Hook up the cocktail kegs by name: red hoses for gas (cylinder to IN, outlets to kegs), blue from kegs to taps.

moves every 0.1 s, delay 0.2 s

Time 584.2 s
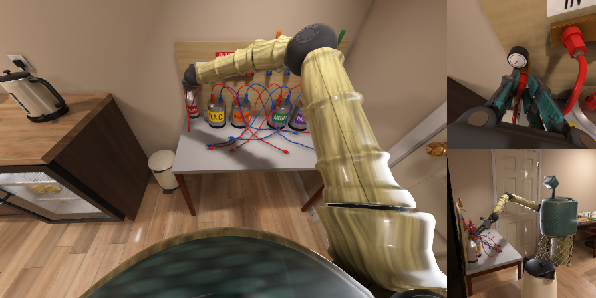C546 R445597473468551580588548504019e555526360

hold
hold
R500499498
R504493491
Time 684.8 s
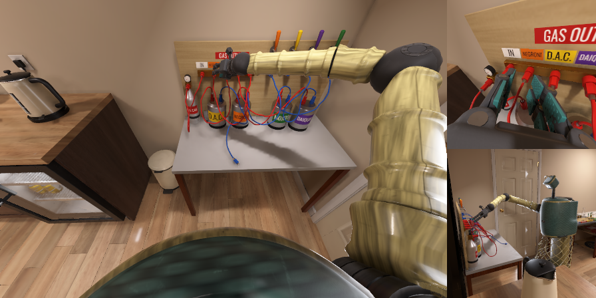C546 R491575467450538578585539535034e611533349

R504494473511484496500
R504495473512484496500
R504496473512484496500
R504496472511484496500
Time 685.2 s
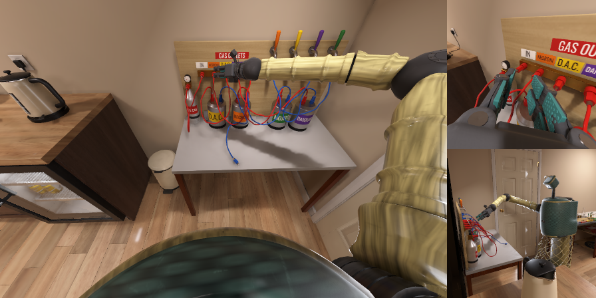C546 R493572455435529570576526559034e623535343

R504496472511484496500
R503497472511484495500
R504499472511484495500
R504499472510484496500
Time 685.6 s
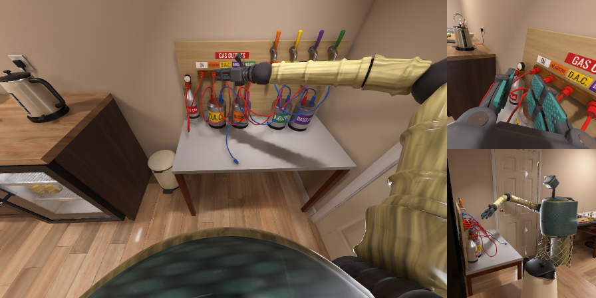C546 R495571443422522558561510579034e632535336

R505502472510483496500
R504504473510483495500
R504507475509484495500
R504508476509483495500
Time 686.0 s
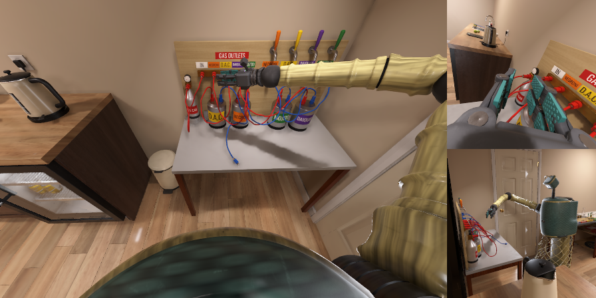C546 R497571430410520539538491592034e637531330

R504511477509483495500
R504513478509483495500
R504515480508483494503
R505516481508483494500
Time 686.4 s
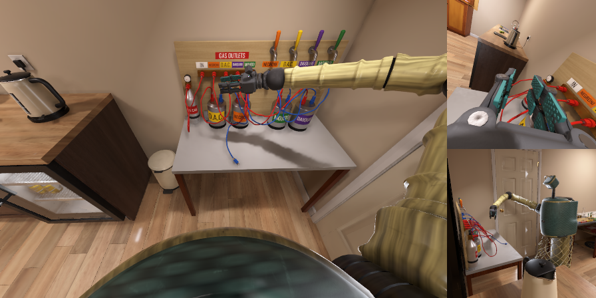C546 R499575421405522521517478596034e638530328

R504518482508482494500
R504521483507482494500
R504522485506482494500
R504523486506482494500
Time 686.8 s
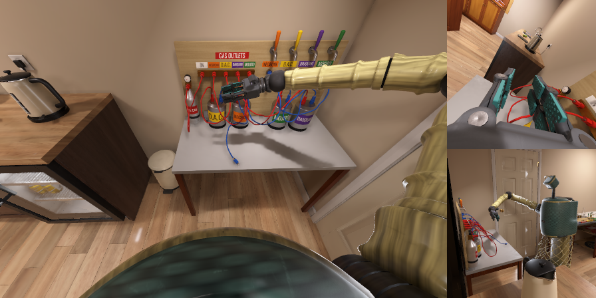C546 R502584411405530497487465593037e636529330

R504524487506482494504
R504525488505482494500
R503525489505482494504
R503524490505482494500
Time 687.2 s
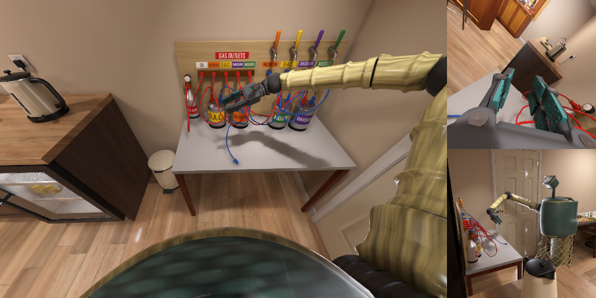C546 R504594406411539475460460582041e630529335

R503523490505482494500e481504516
R503524490504482494500
R504523491504482494500
R503522490504482494500
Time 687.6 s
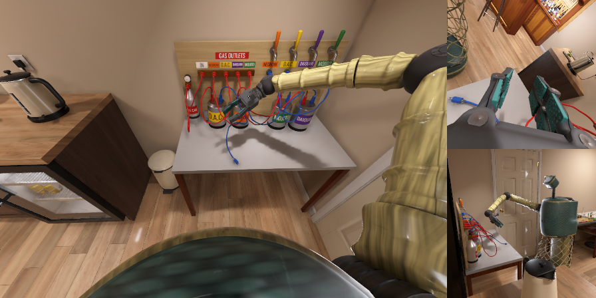C546 R506605401424548456436459565043e622531342

R503522491504481494504
R503522492504481494500
R503522492503482494505
R503521492503482494500
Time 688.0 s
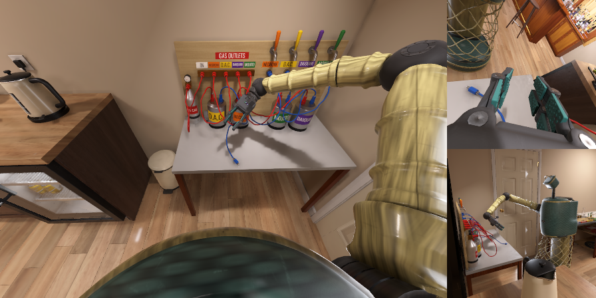C546 R508614398443557440418462542047e612531348

R503520492503481494500e474503513
R503520493503481494500e474504513
R503520493502482493504e473503512
R503520493502482493500
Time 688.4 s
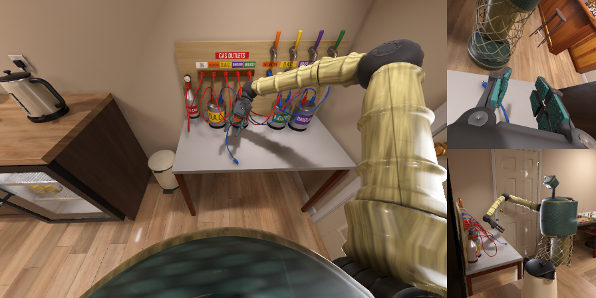C546 R510623395466563430407468516048e601533354

R504521493502482493500
R504521493501482493500
R504521493500482492503
R504521493500482492500
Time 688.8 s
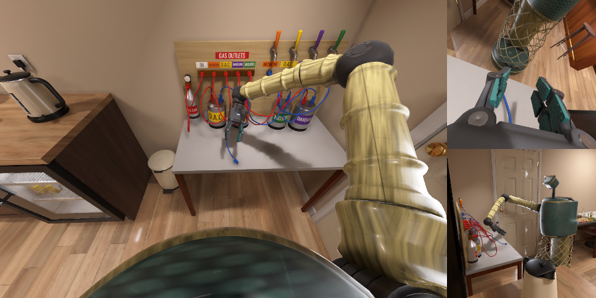C546 R512631392489567426403477493052e592533357

R504522493500483492500
R504522493499483491500e470509509
R505523492498484490504e471512509
R505523492498485491500
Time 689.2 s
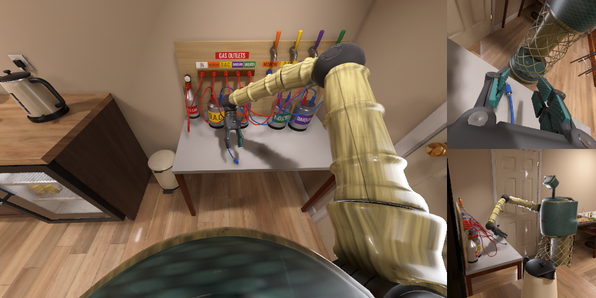C546 R514641389516566426406488468055e578535362

R504520493498487492500
R503515494498490493500
R502510496498494495500
hold
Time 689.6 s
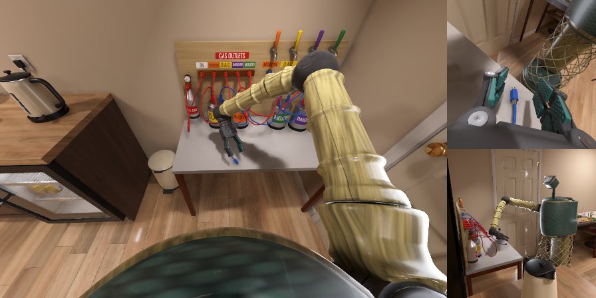C546 R516650386540559430414498449059e566540365

R501501499
hold
hold
hold
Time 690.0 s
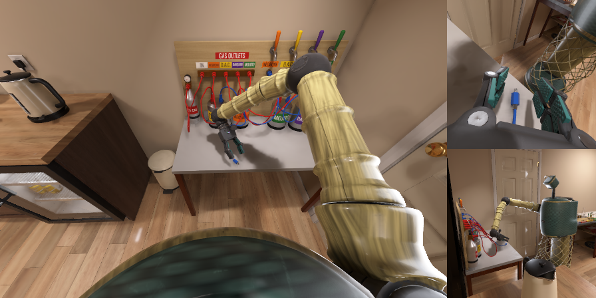C546 R517652385544557431416500446059e562542366

hold
R500501500
hold
hold
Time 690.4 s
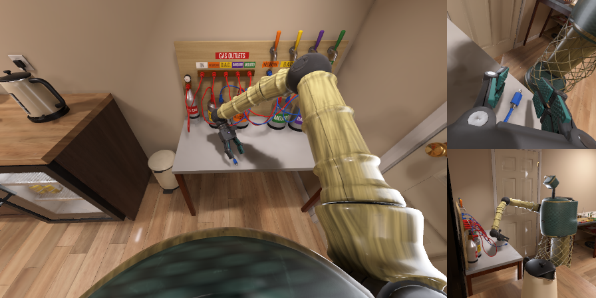C546 R517652386544557431416500446059e562542366

hold
hold
hold
hold
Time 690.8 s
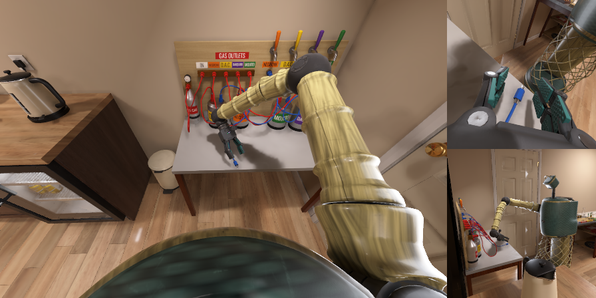C546 R517652386544557431416500446059e562542366

hold
hold
hold
hold
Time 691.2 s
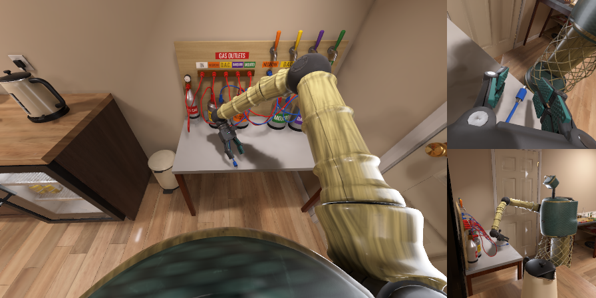C546 R517652385544557431416500446059e562542366

hold
R500502498500503500471
R500504496500506500500
R499507494500510500500
R499509493500513500500
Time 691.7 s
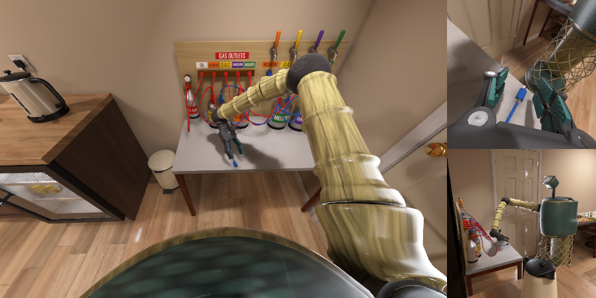C546 R517653385542557429414500449050e564543366

R499509492500513500500e516507500
R499509493501512500500e516507500
R499511495501509500500
R499514497500505500500
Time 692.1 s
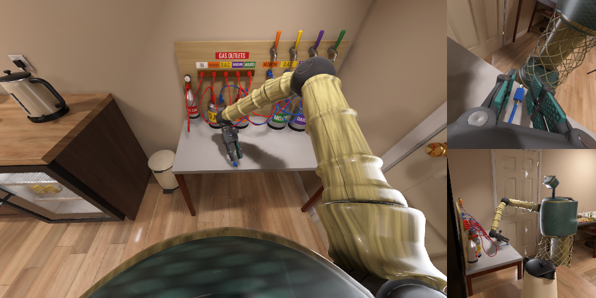C546 R516657382529557423406500465030e569545366

R499514498
R499512499500501500500
R500506500
hold
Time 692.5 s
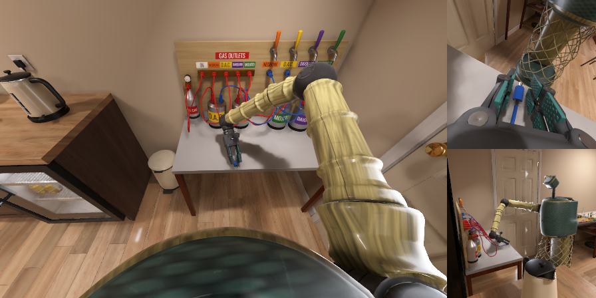C546 R516662380524557422404500471030e570549366

R500500500
R500500500500500500469
hold
hold
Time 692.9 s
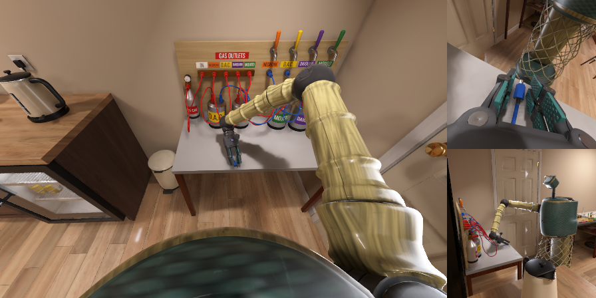C546 R516663381523558422404500472030e570549367

hold
R500494499501501500500
R500483500503502501500
R503472502505506500500e517476492
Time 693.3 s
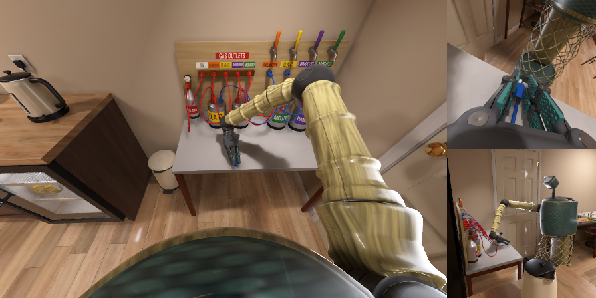C546 R516663381523558422404500472019e570548366

R507465505506511499500e528470487
R512465508507515499500e533470485
R515470509507516499500
R516475510506517499500
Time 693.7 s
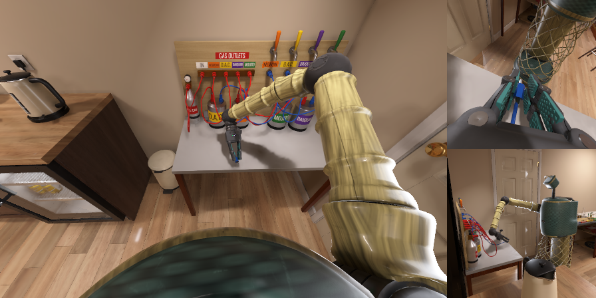C546 R518651382514564424401503483019e581536361

R516478510506518499500
R516479510505518499500
R516479510505518500500
R516479511504518500500e532487481
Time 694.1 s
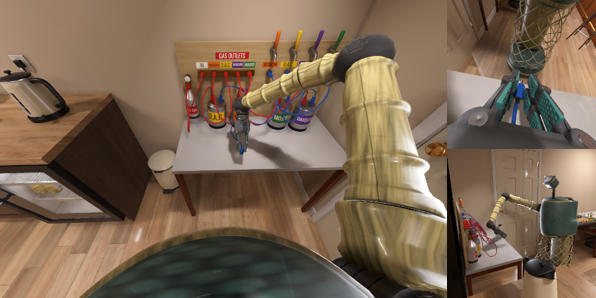C546 R525641386496571430401504510019e594527354

R516479510503518500500e532489480
R516480510503518500500
R515479510503518501500
R515479510502518502500
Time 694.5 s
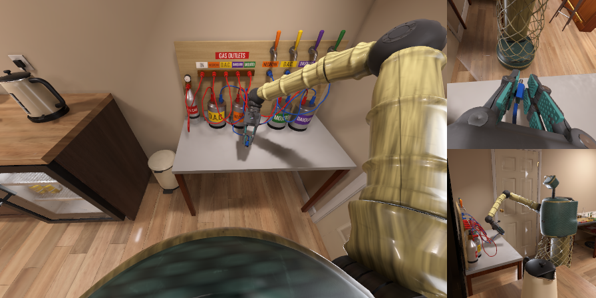C546 R531632390480575437406503534019e604522348

R516480509502518502500
R516480510501519502500
R515479510501519503500e529496478
R515479510500518503500e529498477
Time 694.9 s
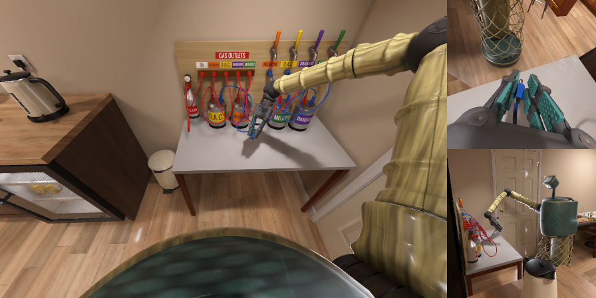C546 R539623395460576449421499561019e619516336

R516480510500518504500
R516480510499518505500
R516479509499518505500
R516479509499518505500
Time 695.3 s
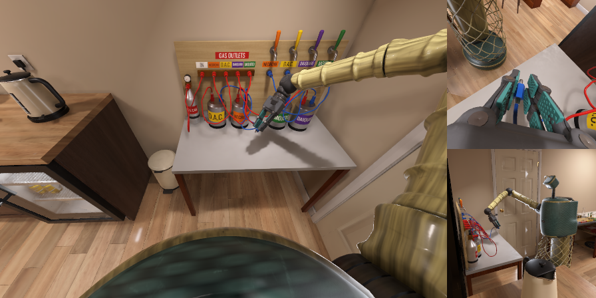C546 R545615399446574461439496579019e628516328

R515479510498517505500
R515479511498517506500
R516479510497517507500
R516479509497517507500e523507478
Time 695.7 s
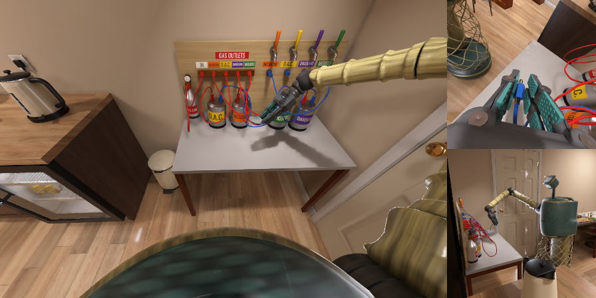C546 R553605404430568478465494594019e641516316

R516479510497517508500
R516479510496517508500
R516479510496516508500
R516478511496516509500
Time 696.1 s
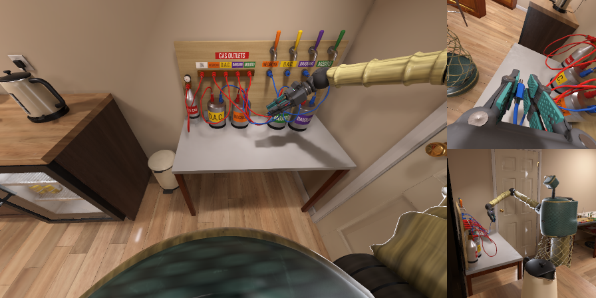C546 R560596409419559495491496600019e650519307

R517479511495516509500
R517480512494515509500
R516482514494515509500
R516484515493515509500
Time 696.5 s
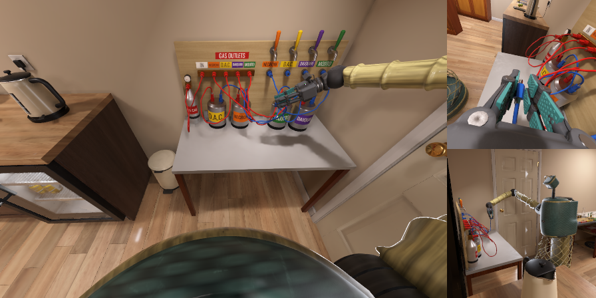C546 R567587414413548511515504599019e656521299

R516485516493514509500
R516486518493514509500e508509493
R516489519492515509500
R517491521491515509500
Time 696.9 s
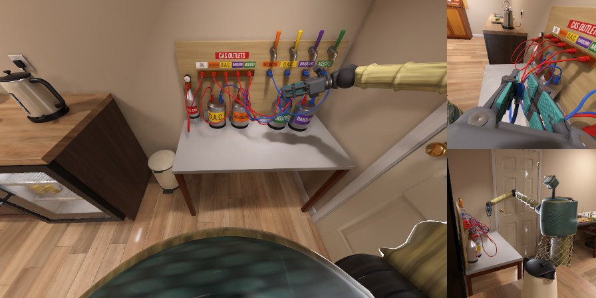C546 R574581420411539524533516593019e659523296

R516492522491514508500
R515495523491514508500
R515497525491514508500
R515499527490514508500
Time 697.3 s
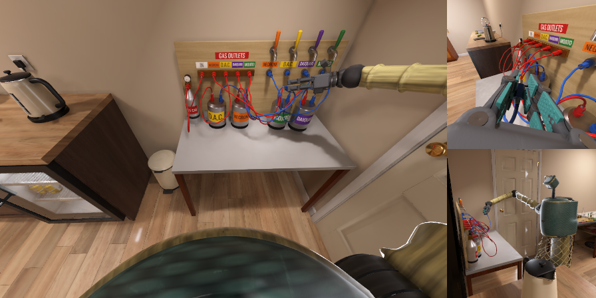C546 R582576430414531540550535579019e660525295

R515501528490514507500
R514502528490514507500
R515501528490514508500
R515502529490514508500
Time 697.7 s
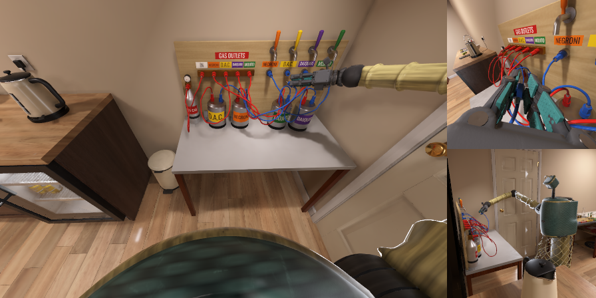C546 R588576441419529551558551563019e658524298

R515502530491514508500
R515502530491514508500
R516502530491515508500
R516502530492515508500
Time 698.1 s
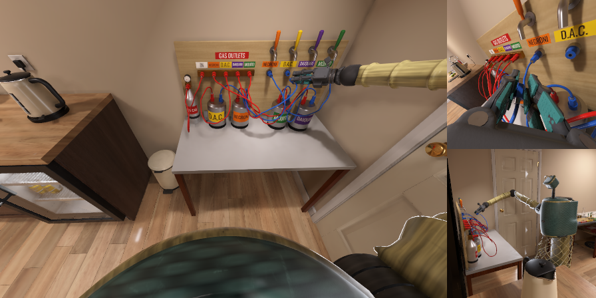C546 R595577454428528563562566542019e654523304

R515502530493514508500e491504516
R513506533493514507500
R511510537493514505500
R506511534494511502500
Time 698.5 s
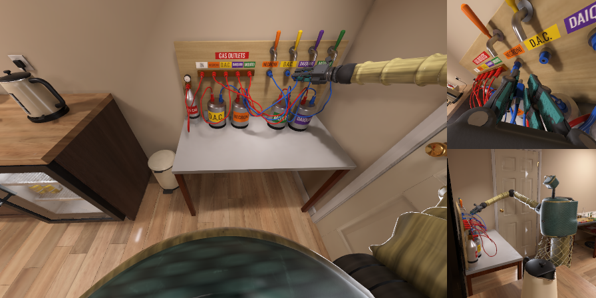C546 R603579469440529575559579517019e647523314

R500509524497506500500
R499506513499503499500
R500503505
hold
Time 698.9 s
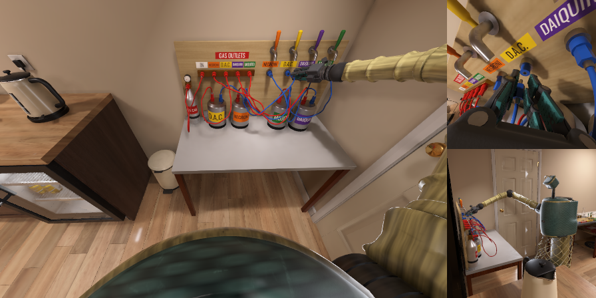C546 R605583481449532580557582504019e641524322

hold
hold
hold
hold
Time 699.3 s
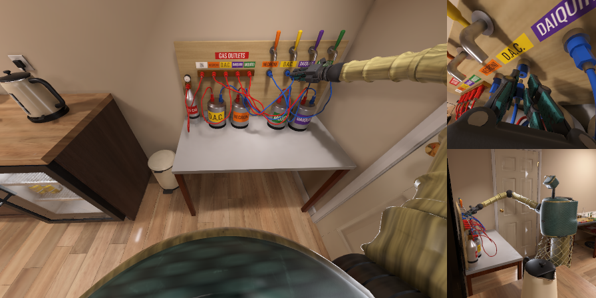C546 R605584483450533580558581503019e639524323

R499499499
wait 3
R497500504499501500500
R495500509498501500500
R495500509498501499500
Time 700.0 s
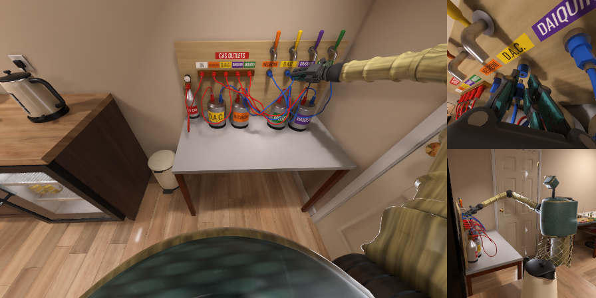C546 R605584483450533580558582502019e638524324

R498501506
R500500505
R500500505
R499500507
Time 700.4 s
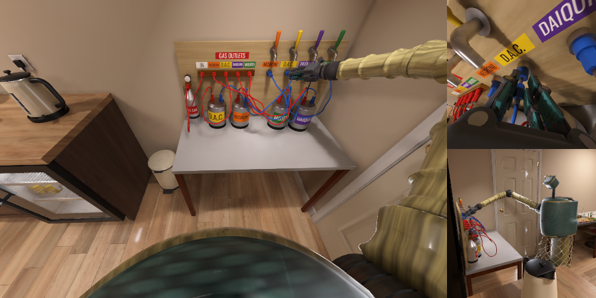C546 R604585486451535580558581500019e635523327

R499499508500501500500
R500499506
hold
hold
